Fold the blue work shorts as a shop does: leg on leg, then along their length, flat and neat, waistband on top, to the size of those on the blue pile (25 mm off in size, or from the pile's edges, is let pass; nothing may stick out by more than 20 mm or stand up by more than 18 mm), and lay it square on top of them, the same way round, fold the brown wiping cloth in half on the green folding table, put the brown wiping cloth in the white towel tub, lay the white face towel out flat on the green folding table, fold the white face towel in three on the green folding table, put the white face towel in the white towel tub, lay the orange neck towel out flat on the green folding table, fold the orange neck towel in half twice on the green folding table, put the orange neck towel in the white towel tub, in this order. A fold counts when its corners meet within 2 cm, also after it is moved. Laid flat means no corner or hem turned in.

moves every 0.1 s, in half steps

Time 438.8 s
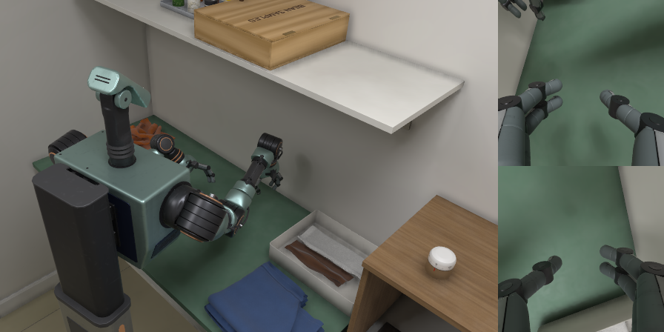C535 R523777614501597522585488551046t500468645i512531647m488531646e491746530 L466775611564576499450541424046t500532645i512469647m488469647e396771550

B514569538
B514572540
B514570538
B514571539
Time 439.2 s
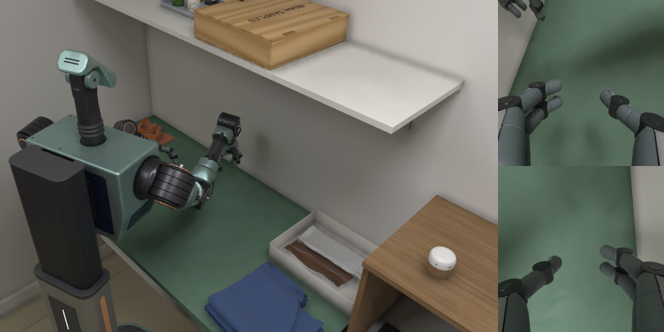C535 R485777647498598522579488560046t500468645i512531647m488531646e463746560 L429775637564576506459541418046t500532645i512469647m488469647e366771569

B514568538
B514569538
B514566536
L500498498 B513563535
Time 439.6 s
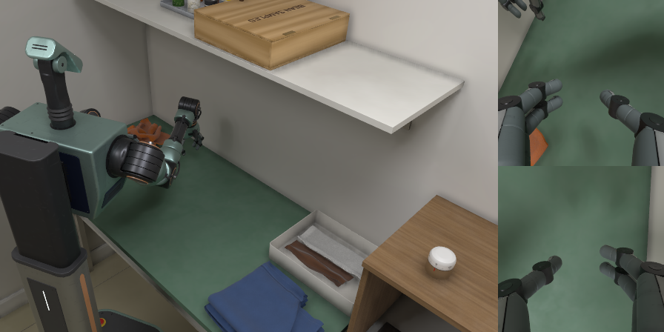C535 R445777675496598522571488569046t500468645i512531647m488531646e433746586 L390775659563576514469541414046t500532645i512469647m488469647e335771584

B512559533
B512556531
B511552529
B510547526
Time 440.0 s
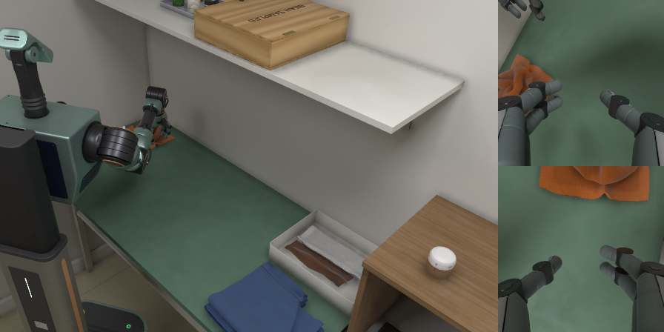C535 R410777694494598521565488575046t500468645i512531647m488531646e406746605 L357775673562576519477541412046t500532645i512469647m488469647e309771594

B509543524
B508537521
B507532518
B506526514
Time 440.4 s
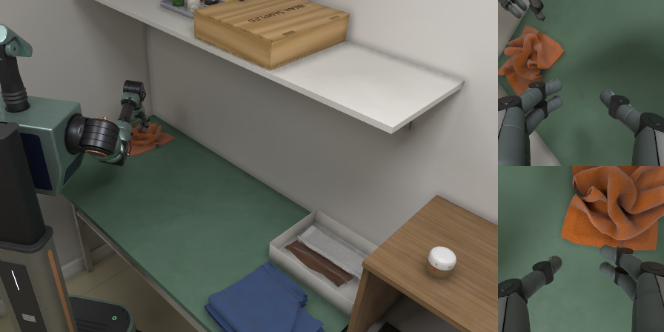C535 R386777705493598521560488579046t500468645i512531647m488531646e386746616 L335775680560576523482541410046t500532645i512469647m488469647e291771598

B505520511
B503513507
B502507504
hold
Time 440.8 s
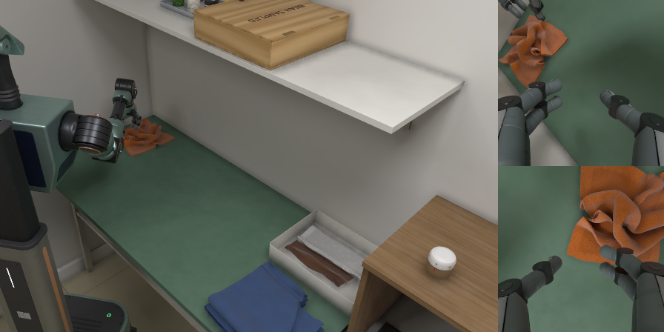C535 R379777708492597521558488580046t500468645i512531647m488531646e379746620 L328775682560576524484541410046t500532645i512469647m488469647e283771600

hold
hold
hold
hold
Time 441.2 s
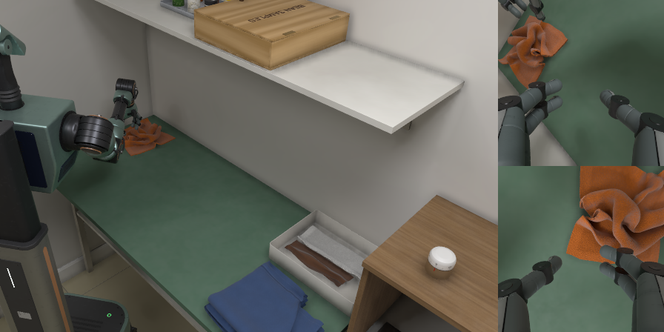C535 R379777708492597521558488580046t500468645i512531647m488531646e379746620 L328775682560576524484541410046t500532645i512469647m488469647e283771600

R498504498
R500512498498500500500
R500520496
R500526498498502498500
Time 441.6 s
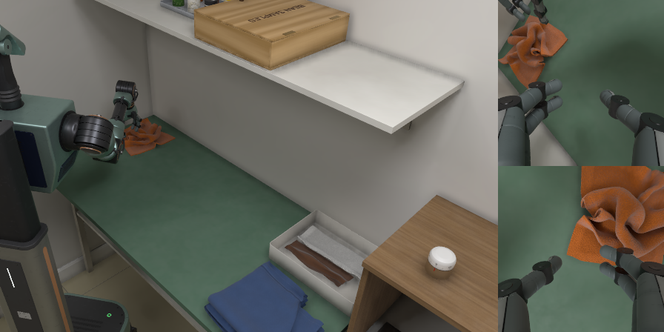C535 R379780708492598520559489580046t500468645i512531647m488531646e379746620 L328775682560576524484541410046t500532645i512469647m488469647e283771600

R500534498496502498500
R498536498496502500500
R498538498496502500500
R498540498496500498500
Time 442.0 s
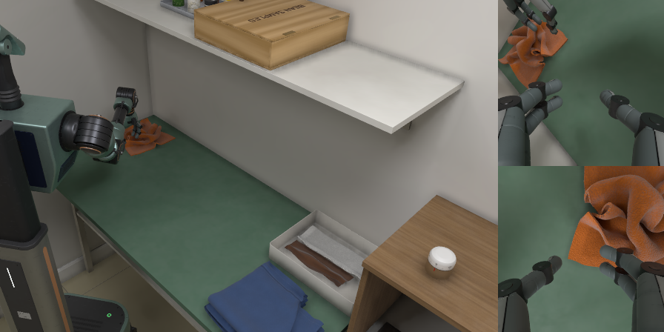C535 R379788708493598517560491580046t500468645i512531647m488531646e379746620 L328775682560576524484541410046t500532645i512469647m488469647e283771600

R500538498496500498500
R500538496496502500500
R498534498496502500500
R498530498496500498500
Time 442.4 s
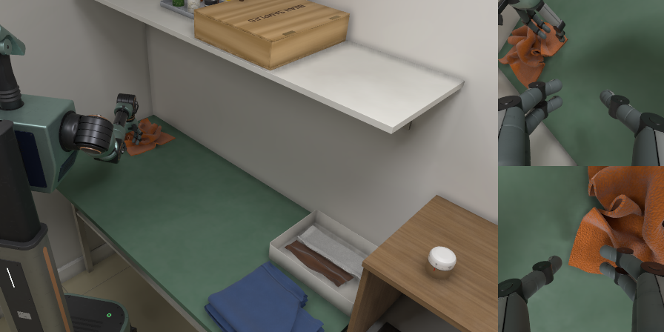C535 R378798708494599513560493580046t500468645i512531647m488531646e380746620 L328775682560576524484541410046t500532645i512469647m488469647e283771600

R500522498
R500514496498502500500
R500508496
R500502498500500500500
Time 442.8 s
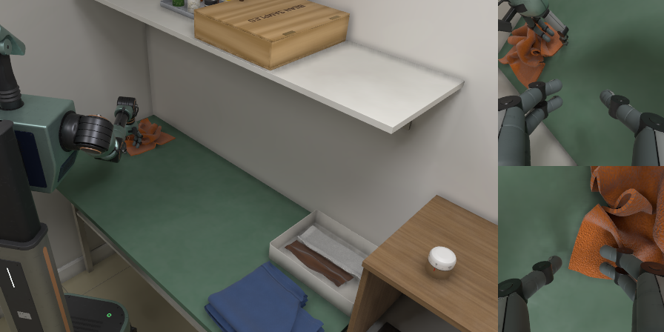C535 R378801708495599511561494579046t500468645i512531647m488531646e381745621 L328775682560576524484541410046t500532645i512469647m488469647e283771600

R500502498
R498504498
R498508498
R500508498
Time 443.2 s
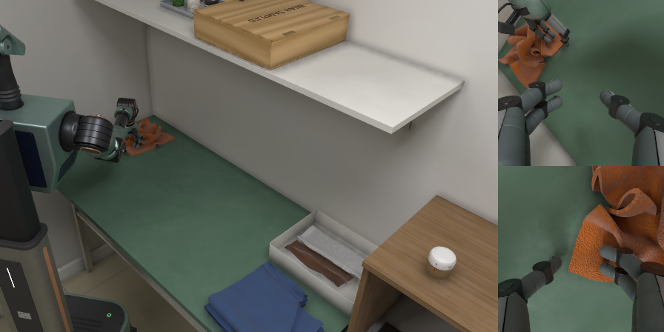C535 R378803708495599512560494580046t500468645i512531647m488531646e381745621 L328775682560576524484541410046t500532645i512469647m488469647e283771600

R502506498
R500506498
R500504498500500498500
R500502498
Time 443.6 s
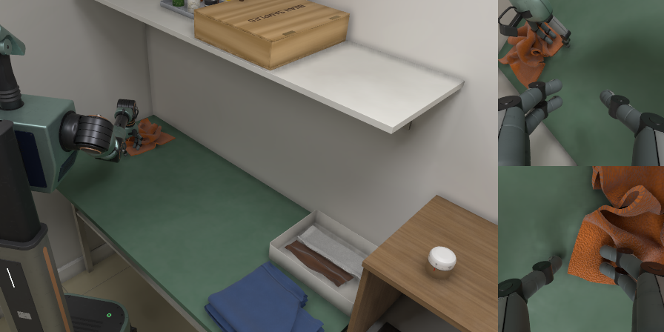C535 R378804708496599512560493580046t500468645i512531647m488531646e381745621 L328775682560576524484541410046t500532645i512469647m488469647e283771600

Rt500501500
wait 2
R502502500t500505500i500495500m500495500
R504502502
R504502502i500495500
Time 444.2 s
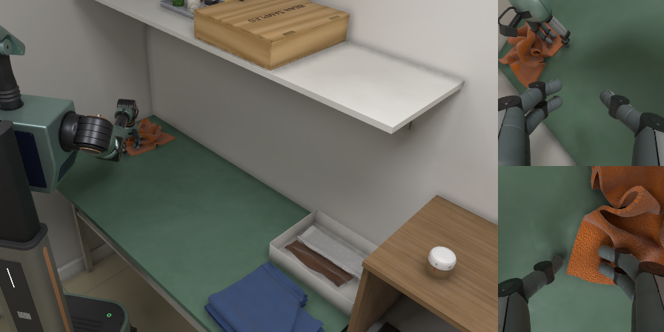C535 R378804708496599511560493580041t500470645i512528647m488529646e381745622 L328775682560576524484541410046t500532645i512469647m488469647e283771600

R504502502t500505500i500495500m500495500
R504500502t500505500i500495500m500495500
R504500502t500505500i500495500m500496500
R504500502498500502500t500505500i500495500m500496500
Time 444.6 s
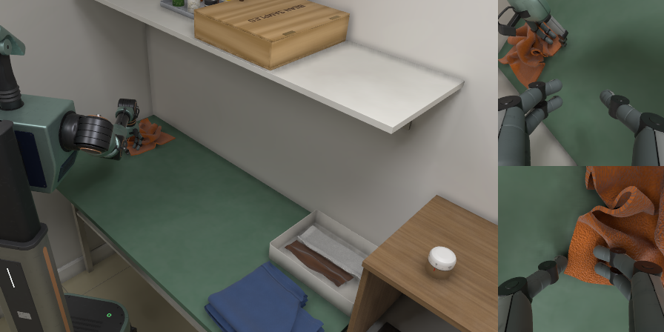C535 R379804709496599511560493580031t500475645i512522647m488524646e382744623 L328775682560576524484541410046t500532645i512469647m488469647e283771600

R504500502t500505500i500495500m500496500
R504500502t500505500i500495500m500496500
R504500502t500505500i500494500m500496501
R504500502t500505500i500494500m500496501
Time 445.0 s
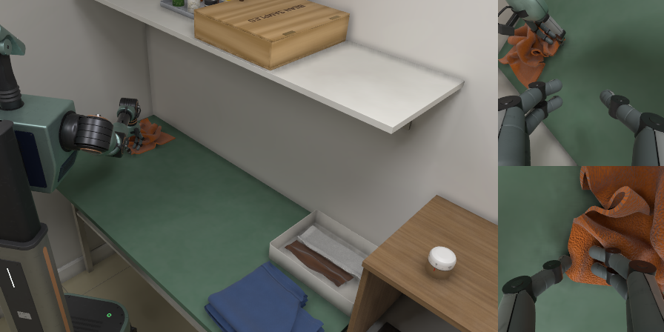C535 R380804710495599511560494580020t500481645i512517647m488519646e383742624 L328775682560576524484541410046t500532645i512469647m488469647e283771600

R504500502t500505500i500494500m500496501
R504502502t500505500i500494499m500496500
R504502502t500505500i500494499m500495500
R504500502t500505500i500494500
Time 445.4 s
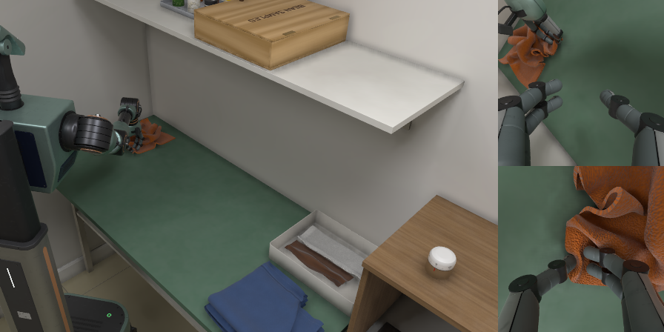C535 R381804711495599511560494579008t500487646i512511647m488513646e384740625 L328775682560576524484541410046t500532645i512469647m488469647e283771600

R504500502t500505500m500496501
Rt500505500i500495500m500497501
Rt500506500i500494500m500497501
Rt500506499i500494499m500496500
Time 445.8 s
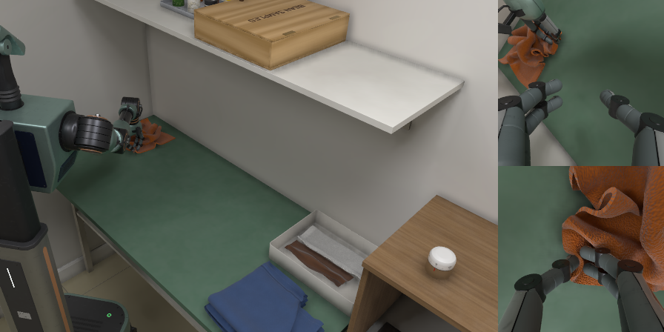C535 R381804712495599511560494580001t500490647i512507648m488510647e384739626 L328775682560576524484541410046t500532645i512469647m488469647e283771600

Rt500502499i500493499m500495500
Ri500497499m500494500
Rt500507497i500494497m500497498
Rt500515494i500490495m500492496
Rt500522489i500484492m500487493
Rt500523488i500482491m500485493
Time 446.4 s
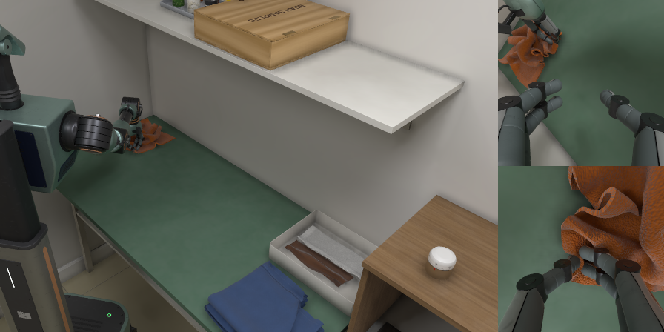C535 R382804712495599511560494580000t500492646i512506648m488507646e384739626 L328775682560576524484541410046t500532645i512469647m488469647e283771600

hold
hold
R498496494500498500500
R498490490500496502500
R496484484500492502500
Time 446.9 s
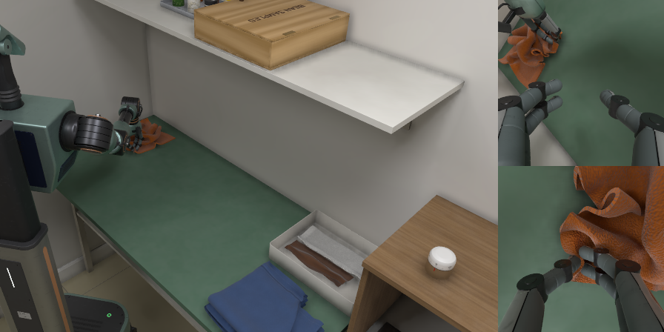C535 R381803711494599511559495581000t500492646i512506648m488506646e384741625 L328775682560576524484541410046t500532645i512469647m488469647e283771600

R498478480500490500500
R498478476502490500500
R498482474502488502500
R501486470500488502500
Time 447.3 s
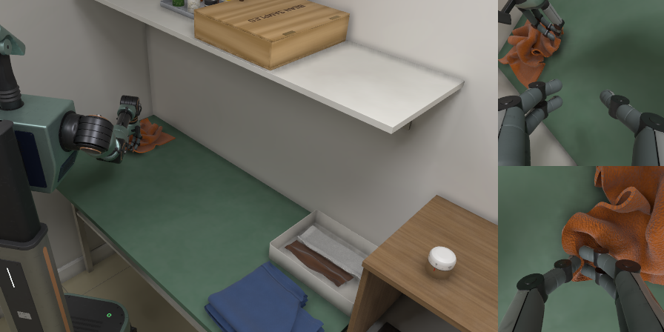C535 R381799706492599511551494586000t500492646i512506648m488506646e382746621 L328775682560576524484541410046t500532645i512469647m488469647e283771600

R503488468500488502500
R505490464500488502500
R507492462500488502500
R507494464500490500500
